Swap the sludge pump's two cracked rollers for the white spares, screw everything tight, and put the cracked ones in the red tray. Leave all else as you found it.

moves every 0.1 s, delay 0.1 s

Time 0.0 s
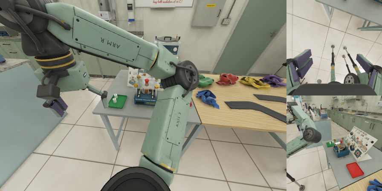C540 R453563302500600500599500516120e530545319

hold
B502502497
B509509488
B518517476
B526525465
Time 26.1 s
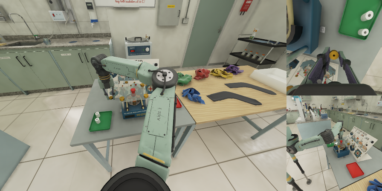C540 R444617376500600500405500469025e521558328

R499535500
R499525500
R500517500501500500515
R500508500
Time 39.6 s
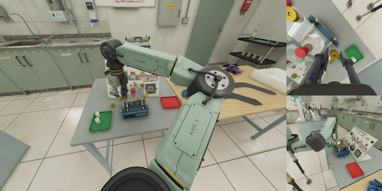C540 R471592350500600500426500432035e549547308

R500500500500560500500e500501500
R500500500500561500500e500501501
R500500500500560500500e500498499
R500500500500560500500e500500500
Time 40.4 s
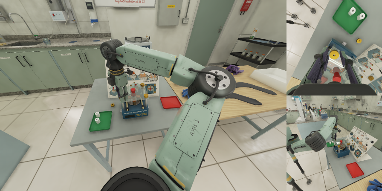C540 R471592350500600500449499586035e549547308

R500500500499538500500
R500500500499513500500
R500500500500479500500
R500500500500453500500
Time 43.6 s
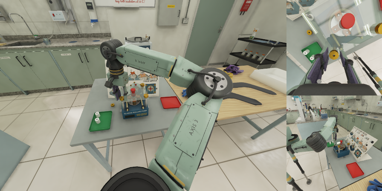C540 R471592350500600500583500444035e549546308

R500500500500561500500e500498499
R500500500500561500500e500501500
R500500500500561500500e501503501
R500500500500560500500e501501500
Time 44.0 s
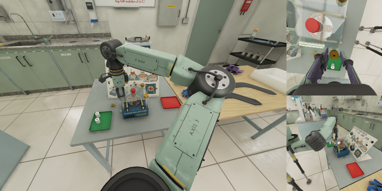C540 R471592350500600500507500400035e549547308

R500500500500560500500e500501501
R500500500500562500500e500498499
R500500500500561500500e500500500
R500500500500560500500e500499499
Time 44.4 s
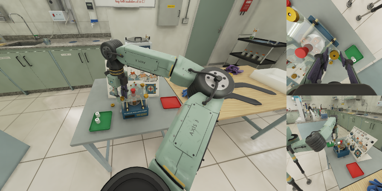C540 R471592350500600500427500432035e549547308

R500500500500560500500e499499500
R500500500500560500500e500503502
R500500500500561500500e500500500
R500500500500560500500e499500500
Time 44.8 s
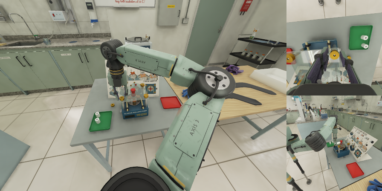C540 R471592350499600500401499515035e549547308

R500500500500561500500e499500500
R500500500500561500500e499499500
R500500500500561500500e499500501
R500500500500557500484e499497499
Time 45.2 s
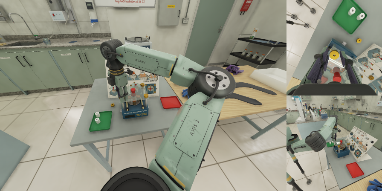C540 R471592350500600500450499587035e549546308

R500500500499537500500
R500500500499516500500
R500500500500504500500
hold
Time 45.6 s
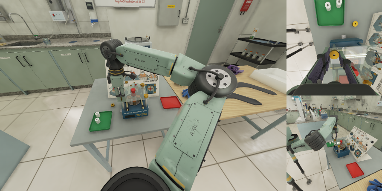C540 R471592350500600500494500600026e549545307

hold
R500500500500475500492
R500500500500450500500
R500500500500441500500e501527514
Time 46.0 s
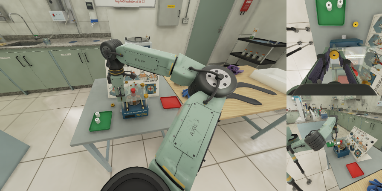C540 R471592350500600500469500595025e549549309

R500500500500440500500
R500500500500439500500e500512506
R500500500500439500500e500505502
R500500500500439500500e500498499
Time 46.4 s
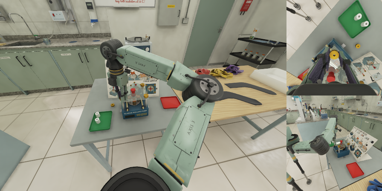C540 R471592350500600500407500536025e549555313

R500500500500438500500
R500500499500440500500e501499499
R500500500500441500500e501497498
R501500500500440500500e501497498
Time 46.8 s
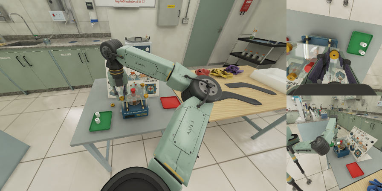C540 R471592350500600500414500449025e549555312

R501500500500439500500e501498498
R501500500500438500500e501501500
R501500500500439500500e501501500
R501500500500439500500e500502501
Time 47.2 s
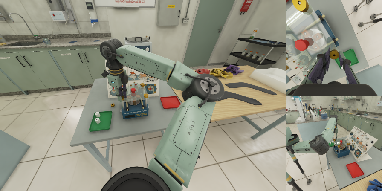C540 R471592350500600500486500401025e549555312

R501500500500439500500e500498499
R501500500500439500500e500503501
R501500500500439500500e500500500
R501500500500439500500e500501500
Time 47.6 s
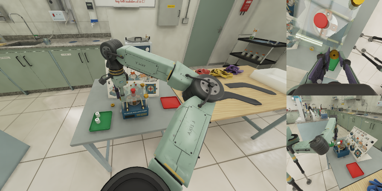C540 R471592350500600500569501427025e549555312

R501500500500439500500e500498499
R501500500500440500500e499502501
R501500500500443500500e500498499
R500498500500462500500
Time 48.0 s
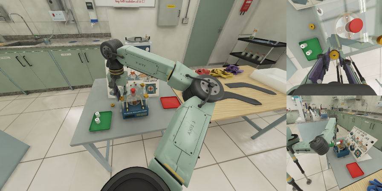C540 R471592350499600500600501508025e549555312

R500496500500484499500
R500496500500495500500
R500498500500499500500
hold
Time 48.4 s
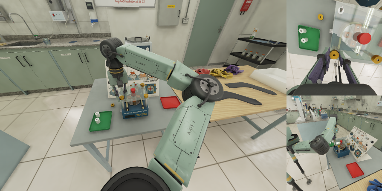C540 R471590350499600500595500532025e549555312

hold
R500491500500503500500
R499484498500509500500
R495488489500527500500e499479491
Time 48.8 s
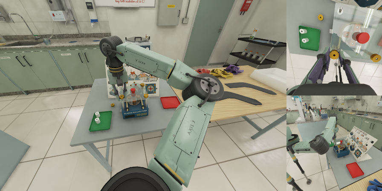C540 R471587350500600500597500526025e548553312

R490500478500546500500e501474485
R486511469500555500500e502473483
R484521465500557500500e500474483
R486528469500555501500e500482488
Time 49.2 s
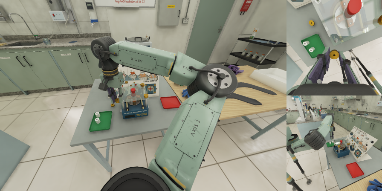C540 R465591338500600501589500455025e548541305

R488534473499554501500e501497497
R491538479499553501500e503521512
R493541484500553501500e502527516
R494545488500555501500e502534518
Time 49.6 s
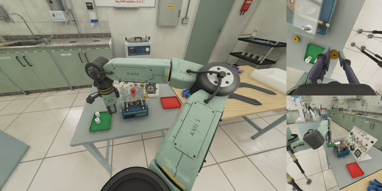C540 R461607329500600500530500404025e549546308

R496544492500554500500e501534517
R498542495500554500500e499519510
R499540497500557500500e500515507
R499531499500545500500e499516507
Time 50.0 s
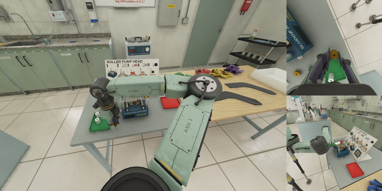C540 R460624327500600500460500408025e549554312

R499521500500525501516e499514505
R500512500501511500500
R501505500
R500501500500501500500
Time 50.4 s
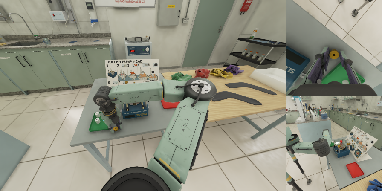C540 R459632327500600500432500427040e548559315

R500500500
hold
hold
R500498500
R500490500
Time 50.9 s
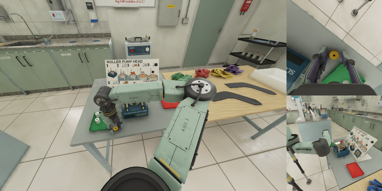C540 R459632327500600500431500427041e548559315

R500478501
R502464502
R506453504
R511450507
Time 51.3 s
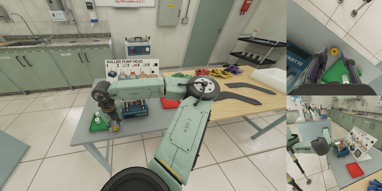C540 R460620327500600500431500427041e550553311

R515452510500503500500e509489487
R519460512499521500500e510498490
R521467514499541500500e510491486
R524472517499552499500e510492486
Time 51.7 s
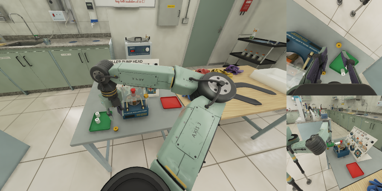C540 R467601331499600500418499442041e554550305

R526476518500554499500e510489483
R528480519500554499500e511494485
R530483521500554499500e510494485
R531486521500554500500e509493484
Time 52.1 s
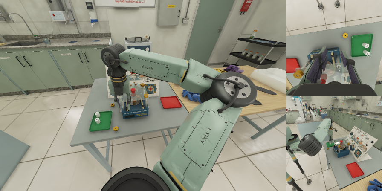C540 R478591339500600500402500517041e558547299

R532489522500555499500e509495486
R533492522500554499500e508494486
R533495522500553499500e507498489
R532498521500552499500e507500491
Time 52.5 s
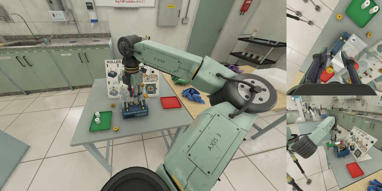C540 R492587348500600500445500583041e562545293

R530501521500552500500e505495490
R524505516501547499500e502490489
R516509511501540499500e502498494
R508513505500523500500e505512502
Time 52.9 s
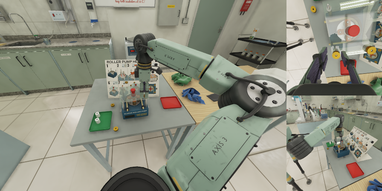C540 R504588356500600500514500599041e563543289

R502514502500508500478e506515505
R499510500
hold
hold
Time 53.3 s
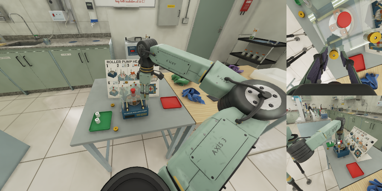C540 R505593356500600500527500596031e565547291

hold
hold
R500500500500475500500
R500500500500450500493
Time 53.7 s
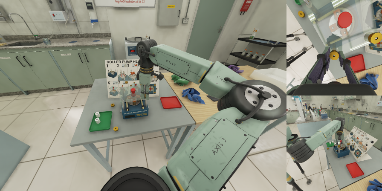C540 R505593356500600500524500597025e565549291

R500500500500440500500
R500500500500439501500
R500500501500439501504e501509504
R500500501500439501500e500503501
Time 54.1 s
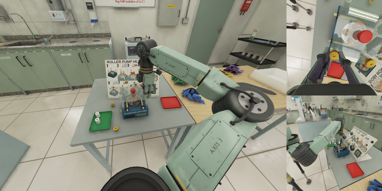C540 R505593356500600500440500580025e566555295

R500500501500440500500e500499499
R500500501500440500500e500500500
R500500501500439501500e500498499
R500500501500439501500e501502500
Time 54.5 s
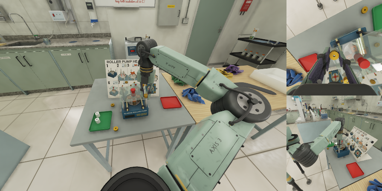C540 R505593356500600499400500503025e566555295

R499500501500439501500e501501500
R499500501500439501500e501502500
R499500501500439501500e500499499
R499500501500440501500e500497498
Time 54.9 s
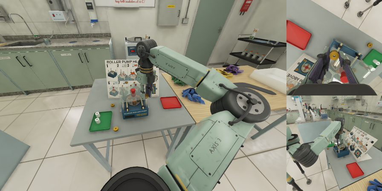C540 R505593356501600500435500424025e566555295

R499500501500439501500e500500500
R499500501499438501500e500500500
R498500501499440501500e500502501
R498500501499439501500e500500500
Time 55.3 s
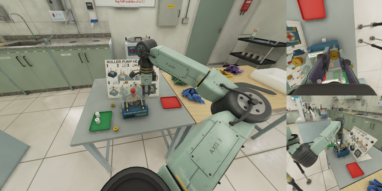C540 R505593356501600500519500402025e566555294

R498500500499438501500e500501501
R499500500499439501500e500499500
R499500500499440501500e500501501
R499500500499443500500e500502501
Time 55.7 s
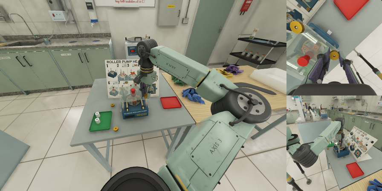C540 R505593356500600500589500454025e566556294

R499500500500463500500e499497499
R499500500500487500510e499491496
R499500499500520500509
R499500499500547500500
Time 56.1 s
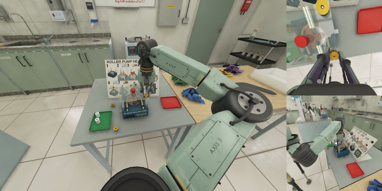C540 R505593357500600500600500491027e566553293

R500500500500558500500e495476489
R501500500500561500500e497487494
R501500500500562500500e499495497
R500500500500560500500e500501501
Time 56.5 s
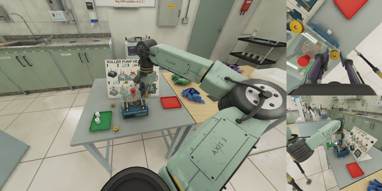C540 R505593356500600500560500420034e565547290

R500500500500561500500e500501501
R499500500500560500500e500499500
R500500500500560500500e500501501
R500500500500560500500e500499499
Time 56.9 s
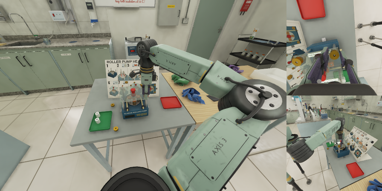C540 R505593356500600500474500403034e565547291

R500500500500561500500e500501500
R500500500500561499500e500500500
R500500500500560500500e500500500
R500500500500560500500e500500500
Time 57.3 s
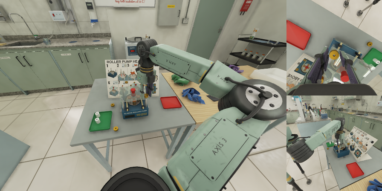C540 R505593356500600500408500461034e565547290

R500500500500560500500e500499499
R500500500500561500500e500502501
R500500500500561500500e500499500
R500500500500561500500e500500501
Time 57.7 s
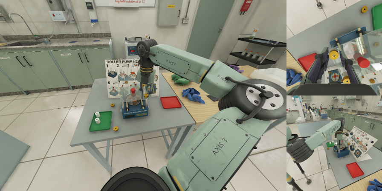C540 R505593356500600500407500536034e565547290

R500500500500560499500e500501501
R500500500500560500500e499500500
R500500500500561500500e500501501
R500500500499557500485e499498500
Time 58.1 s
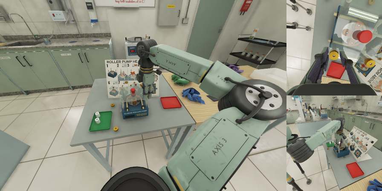C540 R505593356500600500482500598034e565547290

R500500500500537500500
R500500500500512500500
R500500500500479500500
R500500500500453500500
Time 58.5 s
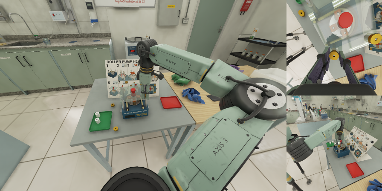C540 R505593357500600500520500598026e565547290

R500500500500442500500e504524512
R500500500500440500493
R500500500500440500500e501510505
R500500500500439500504
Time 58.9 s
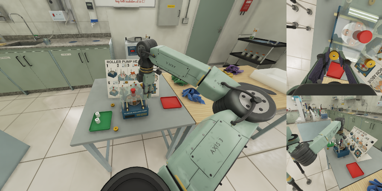C540 R505593356500600500441500580025e566555294

R500500500500439501500e500501500
R500500501500440501500e500500500
R500500501500440500500e500498499
R500500501500439500500e500502501
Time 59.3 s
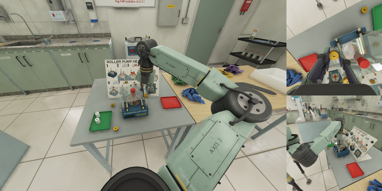C540 R505593356500600499400500503025e566555295

R500500501500440501500e500499499
R500500501500440501500e501502500
R500500501500439501500e500499500
R499500501500439501500e500501501
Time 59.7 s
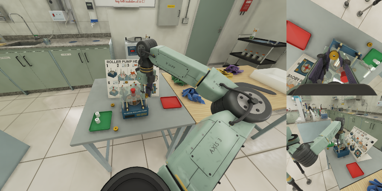C540 R505593356500600499435500424025e566555295

R499500501500439501500e500497498
R499500501500440501500e500502501
R499500501500439501500e500500500
R499500501500440501500e500502501
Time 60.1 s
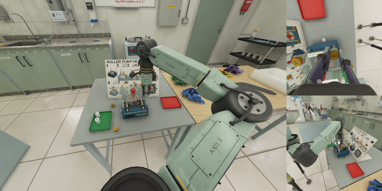C540 R505593356501600500519500402025e566555294

R499500501500439501500e499498500
R498500501499440501500e499501502
R498500501500439501500e499498500
R498500500500444501510
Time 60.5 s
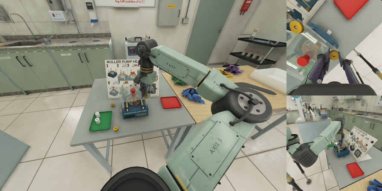C540 R505593356500600500589500454025e566555294

R499500500500462500509
R499500500500483500500
hold
hold
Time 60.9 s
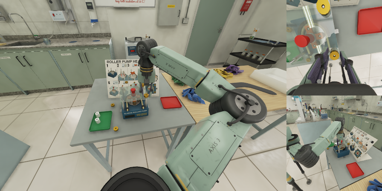C540 R505593356500600500600500498034e566557296

hold
hold
R500500500500525500500e499487494
R500500500500550500500
R501499500500560500500
